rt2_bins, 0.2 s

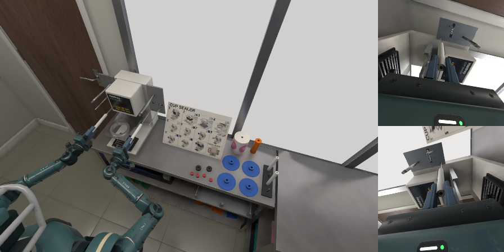R 623 -93 190, 98 -21 0, 0 0 -100, 16. L 675 149 190, 98 -20 0, 0 0 100, 16. Base. Camera 32 -475 1077, 64 5 -76, 11 -99 3

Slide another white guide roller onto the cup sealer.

0 134 127 128 128 128 128 255 134 127 128 128 128 128 255 128 128 128
